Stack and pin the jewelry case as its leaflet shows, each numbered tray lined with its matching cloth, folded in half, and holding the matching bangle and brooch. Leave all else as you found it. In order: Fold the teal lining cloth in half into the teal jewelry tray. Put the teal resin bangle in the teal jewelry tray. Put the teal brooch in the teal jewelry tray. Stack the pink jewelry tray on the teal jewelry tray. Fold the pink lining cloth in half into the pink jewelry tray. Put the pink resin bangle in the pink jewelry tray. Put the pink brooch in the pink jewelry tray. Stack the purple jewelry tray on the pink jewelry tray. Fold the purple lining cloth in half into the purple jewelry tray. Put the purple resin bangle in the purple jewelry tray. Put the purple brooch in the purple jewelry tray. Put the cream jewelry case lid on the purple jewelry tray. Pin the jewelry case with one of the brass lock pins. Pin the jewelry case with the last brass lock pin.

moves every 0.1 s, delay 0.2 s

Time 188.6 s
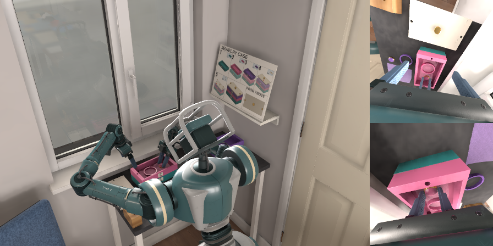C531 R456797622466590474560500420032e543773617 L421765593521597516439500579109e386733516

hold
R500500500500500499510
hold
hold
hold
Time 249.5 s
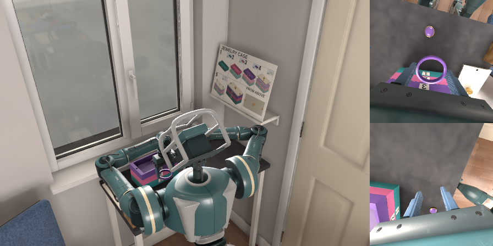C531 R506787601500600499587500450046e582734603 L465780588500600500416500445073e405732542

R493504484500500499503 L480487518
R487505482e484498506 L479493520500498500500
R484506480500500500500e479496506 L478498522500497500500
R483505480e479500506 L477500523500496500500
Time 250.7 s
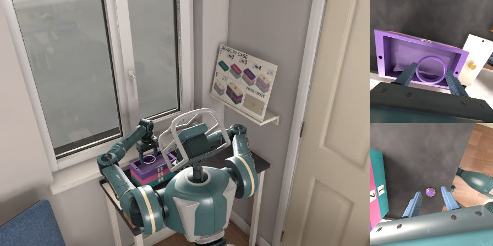C531 R486795576501600500586500450049e554736608 L443779610500600500421500439073e408732544

R494504495 L500507500
L500502500
hold
hold
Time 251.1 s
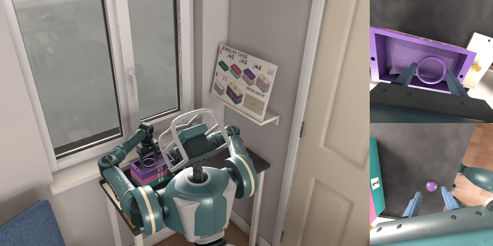C531 R483798573500600500586500450049e550738608 L443783611500600500421500439073e407734544

hold
R500501500
R500504500 L500501500
R500506500 L500502500
R500506500 L500502500
R500505500 L500502500
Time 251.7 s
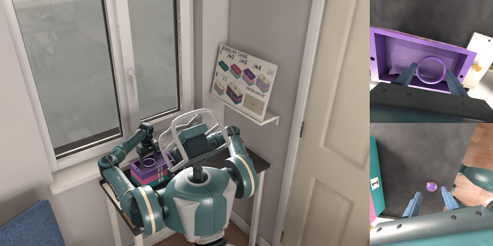C531 R483798573500600500587500450049e550738608 L443783611500600500421500439073e407734544

R500505500
R500506500 L500502500
R500506500
R500506499 L501502500
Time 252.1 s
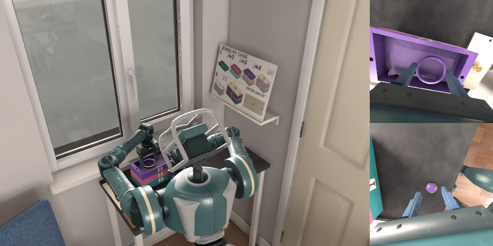C531 R483801573500600500587500450049e550740608 L443784611500600500421500439073e407735544

R500505499
R500505500 L500502500
R500506500
R500506500 L500502500
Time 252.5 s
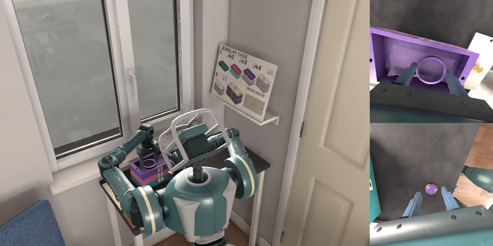C531 R483803573500600500587500450049e549741608 L443785611500600500421500439073e407735544

R500505500
R500505500 L500502500
R500506499
R500506499 L500502500
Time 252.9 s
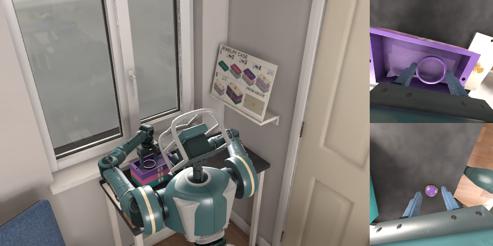C531 R483806573500600500587500450049e549743608 L443786611500600500421500439073e407736544

R500506500500500500497
R500506500 L500501500
R500506500 L500501500
L500502500
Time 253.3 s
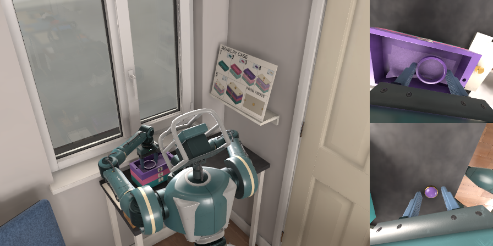C531 R483809573500600500587500450046e549744607 L443787611500600500421500439073e407736544

hold
hold
hold
hold
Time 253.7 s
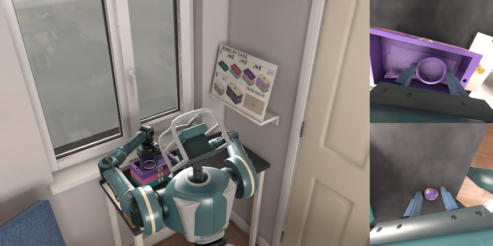C531 R483810573500600500587500450046e549745607 L443787611500600500421500439073e407736544

L500502500500501499500
L500504500
L500504500
L500504500
L500504500
L500500500
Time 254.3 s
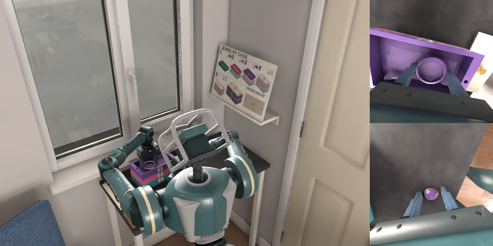C531 R483810573500600500587500450046e549745607 L443788611501600500420501439073e407737544

hold
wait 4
R500500500500500500496 L500500500500500500512
hold
R500500500500500500496
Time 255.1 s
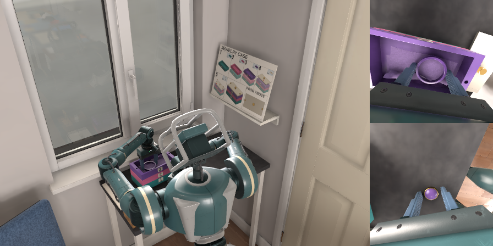C531 R483810573500600500587500450046e549745607 L443788611501600500420501440073e407737544

R500500500500500500496
hold
R500500500500500500496
R500500500500500500496
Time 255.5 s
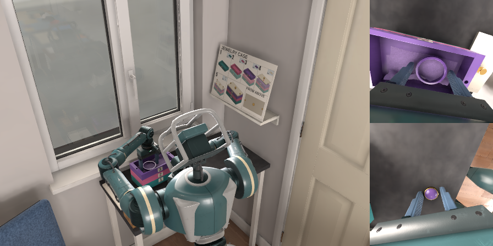C531 R483810573500600500587500450038e549745607 L443788611501600500420501440085e407737544

R500500500500500500496
R500500500500500500496
R500500500500500500496
hold
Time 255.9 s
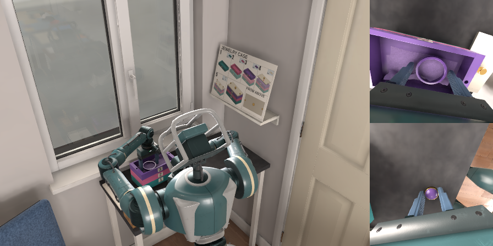C531 R483810573500600500587500450032e549745607 L443788611501600500420501440085e407737544

R500500500500500500496
R500500500500500500505
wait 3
R500498500 L500499500
R500495500 L500497500
R500486502 L500491500
R501478503 L500486500
R501472503 L500482500499500501500
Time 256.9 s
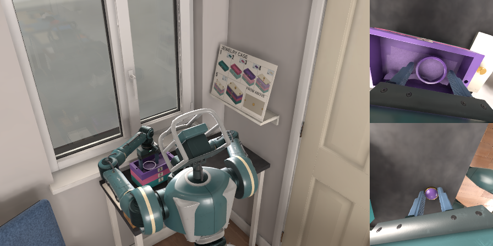C531 R483809573500600500587500450032e549744607 L443788611501600500420501440085e407737544

R501471504 L499481500
R501471506 L498482499500501500500
R500472508500501500500 L495484496500504500496
R498474513500502500500 L491487493500509500500
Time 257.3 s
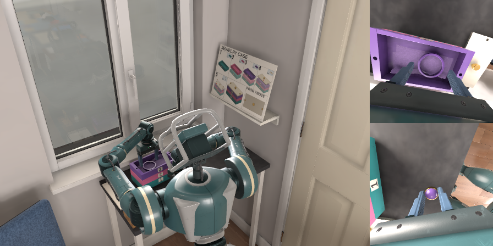C531 R483796575500600500587500450032e551737608 L442780611500600499420499440085e408733544

R497476517500503500500 L488492490500512500496
R496477519500504500500 L486494489500514500497
R496477520500504500500 L485494488500515500496
R495480520500504500500 L485495488500515500496
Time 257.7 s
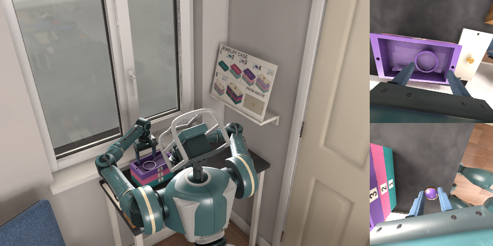C531 R482785581500600500585500447032e553732608 L438775607500600500413500451078e403731541

R494484519500504500500 L485497489499516500496
R491490519500504500500 L486500490499516500497e488498488
R489495519500505500500 L487502490499516500495
R488499519500505500500 L487502489500516500500
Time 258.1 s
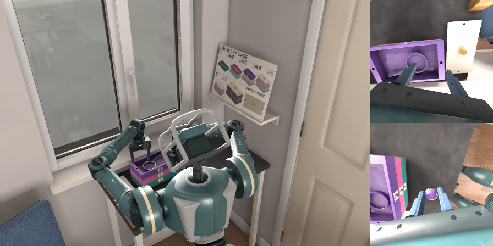C531 R480777589500600500581500442032e553729607 L432773603500600500404500474071e397731536

R488500519501505500500 L487503489500516500497
R487500519501505500500 L487503490500516500500
R487499519500504500500 L487503490499516500497
R488499519500504500500 L487503490499516500500
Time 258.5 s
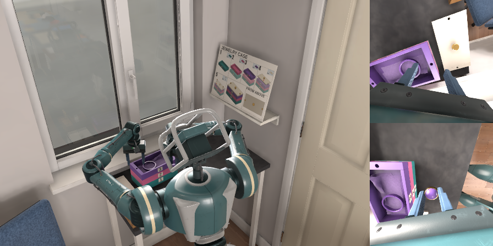C531 R475776598500600500577500436032e549728607 L426774598500600500400500498065e393732531

R488499519500505500500 L487503490499517500497
R488499519500505500500 L487502490500517500500
R487500519500505500500 L487502490500516499497
R487500519500505501500 L488503490500516499500
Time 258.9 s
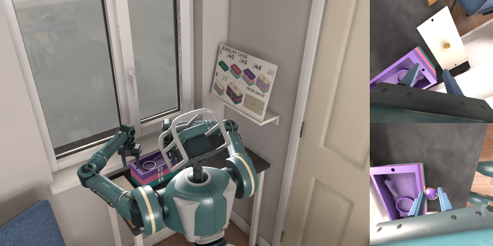C531 R470776605500600500573499431032e545728607 L421775594499600499402500520059e390733527

R487500518500504501500 L488505490500516500500
R488501516501504500500 L489508491500516500500
R488503515501504500500 L489511491499516500496e493501488
R488503514500504500500 L490513491499516500500e494502490
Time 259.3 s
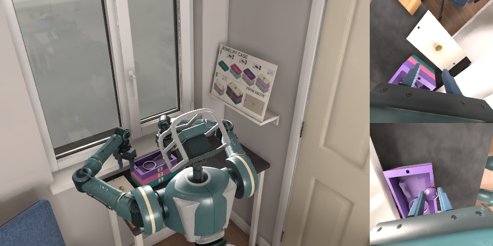C531 R464776614500600499567499426032e538729606 L415777589500600500411500546056e385735520

R488504513500504500500 L491513492500516500500
R488506511500503500500 L491515493500517500500
R490510510500503500500 L491518493500516500500
R494514507 L493521494500514500500
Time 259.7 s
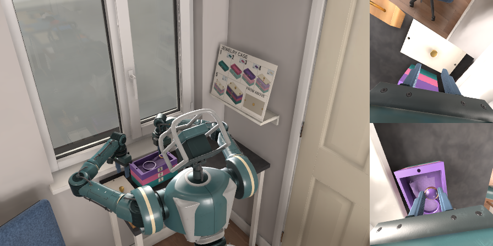C531 R459777620500600500563499422032e531730604 L411783586500600500425500566052e382737516

R498517503 L495522495500513500500
R500513500 L497516498500509500500
R500506500 L498508499500504500500
R500502500
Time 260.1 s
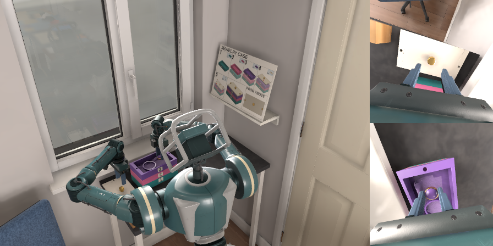C531 R456783622500600500561499421032e529733604 L408792583500600500441500581052e381741513

hold
L500500500
hold
hold
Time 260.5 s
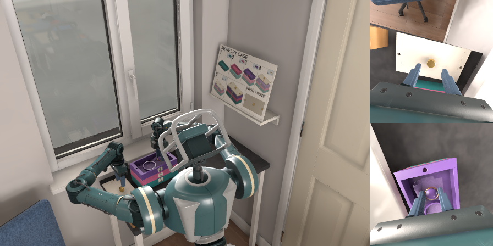C531 R456784622500600500561500421032e529733604 L408793583500600500442500582052e381741513

R500502500
R500503500
R500504500
R500504500
R500504500
R500504500500500501500
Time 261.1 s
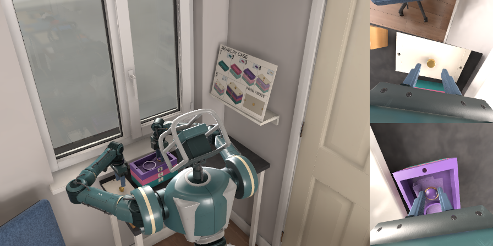C531 R456786622500600500561499421032e529734604 L408793583500600500442500582052e381741513

R500504500
R500504500
R500504500
R500504500
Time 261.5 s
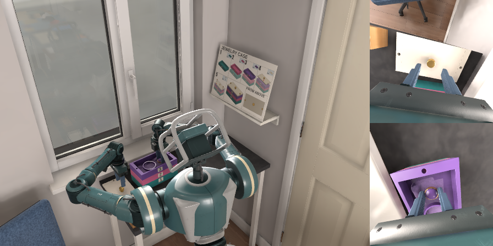C531 R456788622499600500561500421032e530735604 L408793583500600500442500581052e381741513

R500505500
R500505500
R500500500
hold
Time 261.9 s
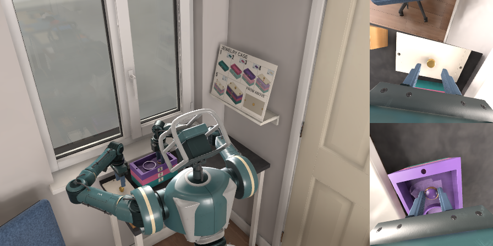C531 R456789622499600500561500421032e530735604 L408793583500600500442500581052e381741513

hold
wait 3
R500500501501500500510
hold
hold
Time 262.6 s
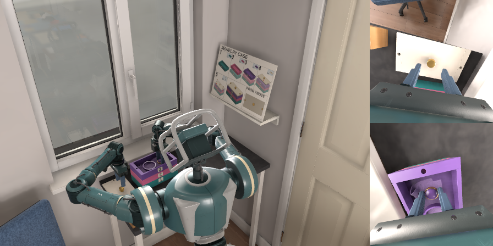C531 R456789622500600500561500421032e530735604 L408793583500600500442500582052e381741513

hold
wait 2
R500499500 L500501500
R500496500 L500502500500500500497
R501490500 L500505500
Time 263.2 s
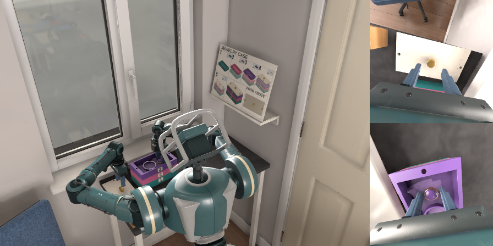C531 R456789622500600500561501421042e530735604 L408793583500600500442500582052e381741513

R501483500 L500507500500500500495
R501479501 L500509499
R502479501499500500506 L500510499
R506483504499500501500 L500509500
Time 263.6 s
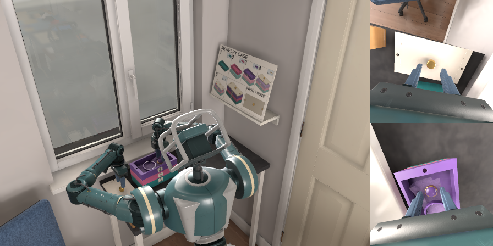C531 R457782623499600501561501421042e530732604 L408796583500600500442500582046e381742513

R510487508499500502511 L500508500
R514491510498501502500 L500508500
R516494511497501503509 L500507500500500500497
R517495512497500503500 L500507500
